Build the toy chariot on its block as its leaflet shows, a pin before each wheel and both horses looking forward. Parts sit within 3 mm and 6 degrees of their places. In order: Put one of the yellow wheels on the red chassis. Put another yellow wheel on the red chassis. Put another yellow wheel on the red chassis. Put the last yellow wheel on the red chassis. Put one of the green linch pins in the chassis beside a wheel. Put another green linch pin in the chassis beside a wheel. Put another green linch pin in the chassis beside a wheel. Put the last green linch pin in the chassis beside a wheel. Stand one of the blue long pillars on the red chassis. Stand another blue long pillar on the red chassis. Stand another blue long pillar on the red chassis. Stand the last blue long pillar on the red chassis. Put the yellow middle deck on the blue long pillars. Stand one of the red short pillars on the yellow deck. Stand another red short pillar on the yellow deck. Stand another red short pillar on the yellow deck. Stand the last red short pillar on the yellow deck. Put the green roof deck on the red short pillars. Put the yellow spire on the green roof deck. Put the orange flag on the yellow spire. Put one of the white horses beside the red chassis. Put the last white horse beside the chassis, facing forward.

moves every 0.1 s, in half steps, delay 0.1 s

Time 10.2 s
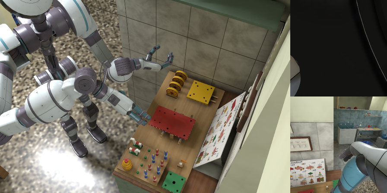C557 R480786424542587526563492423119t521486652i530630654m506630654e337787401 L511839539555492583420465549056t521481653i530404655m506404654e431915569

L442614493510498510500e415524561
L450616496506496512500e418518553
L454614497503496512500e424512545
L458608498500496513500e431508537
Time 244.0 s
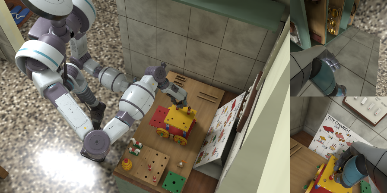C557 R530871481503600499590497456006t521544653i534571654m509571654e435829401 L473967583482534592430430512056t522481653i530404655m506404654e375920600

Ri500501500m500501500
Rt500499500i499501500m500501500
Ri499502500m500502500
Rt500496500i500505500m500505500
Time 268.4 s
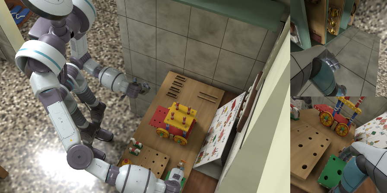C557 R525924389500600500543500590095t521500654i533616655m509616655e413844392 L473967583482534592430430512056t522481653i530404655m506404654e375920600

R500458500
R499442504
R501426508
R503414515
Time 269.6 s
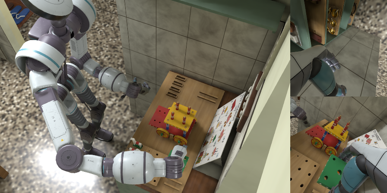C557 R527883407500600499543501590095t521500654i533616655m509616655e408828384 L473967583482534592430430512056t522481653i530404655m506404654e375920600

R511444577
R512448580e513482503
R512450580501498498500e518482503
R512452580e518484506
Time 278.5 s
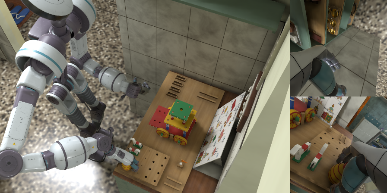C557 R461919413501600500590499456071t521512653i534603654m509604655e343817373 L473967583482534592430430512056t522481653i530404655m506404654e375920600

Rt500503500i500496500m500496500
Rt500505500i500495500m500495500
Ri500495500m500495500
Rt500504500i500495500m500495500
Rt500504500i500495500m500495500
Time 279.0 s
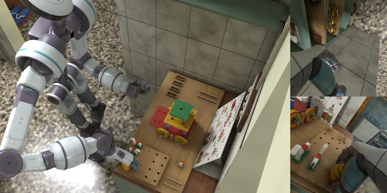C557 R461919413501600500590499456061t521517653i534598654m509598655e343817373 L473967583482534592430430512056t522481653i530404655m506404654e375920600

Rt500504500i500495500m500495500
Rt500504500i500495500m500495500
Rt500499500i500495500m500495500
Rt500502500i500499500m500499500
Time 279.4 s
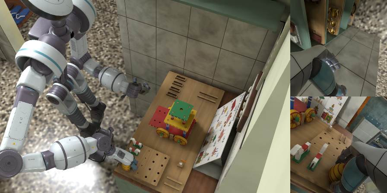C557 R461919413501600500590499456053t521518653i534592655m509592655e343817373 L473967583482534592430430512056t522481653i530404655m506404654e375920600

Rt501509499i500498500m500497499
Rt501516498i499495499m500495498
Rt501518498i499493499m500493498
Rt501518497i499491498m500491497
hold
R500490500m500491498
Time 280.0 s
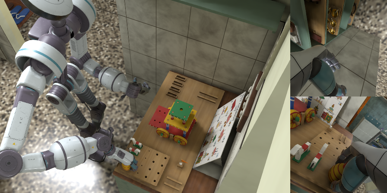C557 R461919413501600500590499456050t522522653i534592655m509592654e343817373 L473967583482534592430430512056t522481653i530404655m506404654e375920600

R500474500i499491499
R503456502
R508444506
R517436513
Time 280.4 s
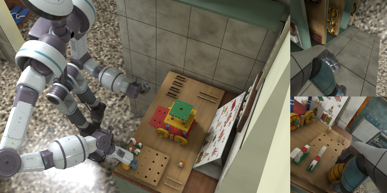C557 R461913413501600500590499456050t522522653i534592655m509592655e341815373 L473967583482534592430430512056t522481653i530404655m506404654e375920600

R531428522
R546426536
R560426544
R568430553
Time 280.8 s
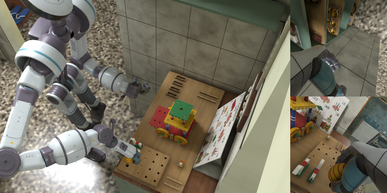C557 R466900417501600500590499456050t522522653i534591655m509592655e344815373 L473967583482534592430430512056t522481653i530404655m506404654e375920600

R574436555
R576438556e600524502
R577442557e605520505
R577440557e608518510
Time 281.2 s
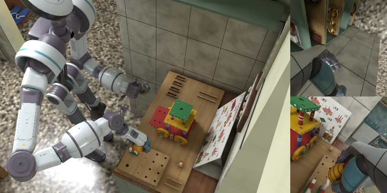C557 R482885430501600500590500457050t522522653i534591655m509592655e367821372 L473967583482534592430430512056t522481653i530404655m506404654e375920600

R576442559e609518516
R576444559e609512519
R576442559e610506524
R577444557e609502529
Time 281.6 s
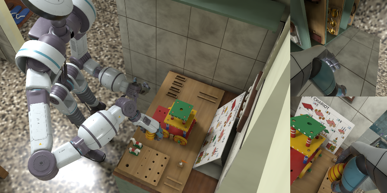C557 R498874441500600500590500457050t522522653i534591655m509592655e389824376 L473967583482534592430430512056t522481653i530404655m506404654e375920600

R577442557497500500500e608498533
R577442557e606492536
R576442559e602488541
R576446559e598486543
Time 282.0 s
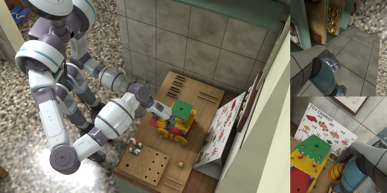C557 R512863452500600499590500457050t522522653i534591655m509592655e406823382 L473967583482534592430430512056t522481653i530404655m506404654e375920600

R576450559e594486548
R571462555e583488546
R563476549e568492543
R547498537e550500534
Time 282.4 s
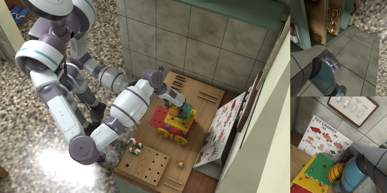C557 R528853465500600499590500457050t522522653i534591655m509592655e428820394 L473967583482534592430430512056t522481653i530404655m506404654e375920600

R532518524
R517526513
R509524505
R502518501
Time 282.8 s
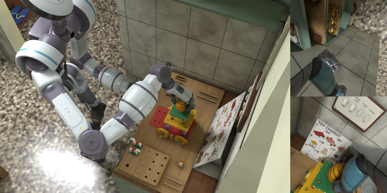C557 R535856470500600499590500457050t522522653i534591655m509592655e433822397 L473967583482534592430430512056t522481653i530404655m506404654e375920600

hold
hold
hold
hold
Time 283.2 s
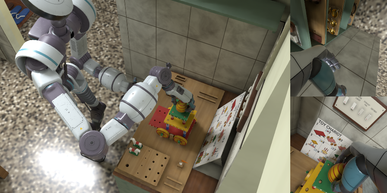C557 R535858470500600499590499457050t522522653i534591655m509592655e432823397 L473967583482534592430430512056t522481653i530404655m506404654e375920600

hold
R499500502
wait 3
R502500501
R502504501
R502506501
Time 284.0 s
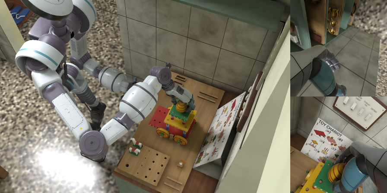C557 R535858470500600499590499457050t522522653i534591655m509592655e433823397 L473967583482534592430430512056t522481653i530404655m506404654e375920600

R500508500
R500506500
R500508500
R500508500
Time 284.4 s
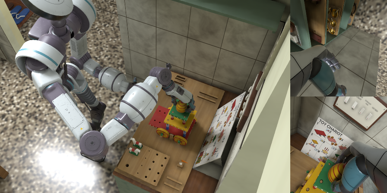C557 R535859470500600499590499457050t522522653i534591655m509592655e432824397 L473967583482534592430430512056t522481653i530404655m506404654e375920600

R500508500
R500508500
R499508502
R497508500
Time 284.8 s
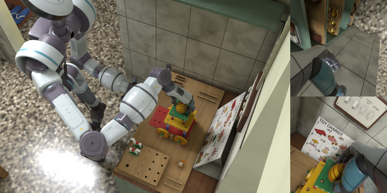C557 R535861470500600499590499457050t522522653i534591655m509592655e432825397 L473967583482534592430430512056t522481653i530404655m506404654e375920600

R500508500
R500506500
R500504500
hold
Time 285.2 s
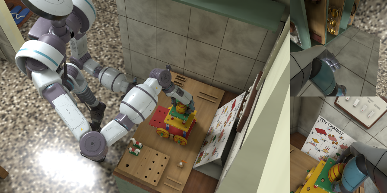C557 R535863470500600499590499457050t522522653i534591655m509592655e432826397 L473967583482534592430430512056t522481653i530404655m506404654e375920600

hold
Rt501513499i499493499m499493499
Rt500504500i500498500m500498500
Rt500499500i500501500m500501500
hold
Ri500501500m500501500
Rt500499500i500501500m500501500
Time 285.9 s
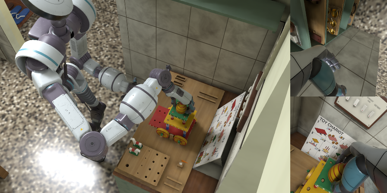C557 R535863470500600499590499457053t521520653i534593655m509593655e432826397 L473967583482534592430430512056t522481653i530404655m506404654e375920600

Rt500497500i500503500m500503500
Rt500493500i500508500m500508500
Rt500493500i500509500m500509500
Rt500496500
Rm500502500
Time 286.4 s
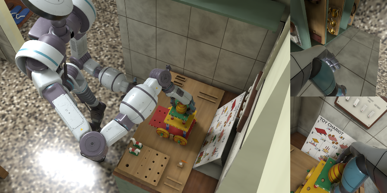C557 R535863470500600499590499457069t521513653i534602655m509603655e432826397 L473967583482534592430430512056t522481653i530404655m506404654e375920600

hold
R500496500
R500476500
R499452502e506472499
R499428502e510460500
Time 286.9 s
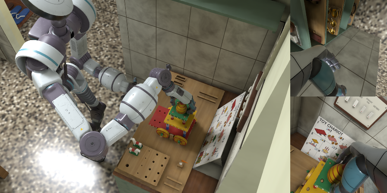C557 R535860470500600499590499457070t521513653i534603655m509603655e432825397 L473967583482534592430430512056t522481653i530404655m506404654e375920600

R500422500500498500500e508458499
R502452484500490500500
R504490462500478500500t500502500i500499500m500498500
R503528434502462501500t500506500i500495500m500494500
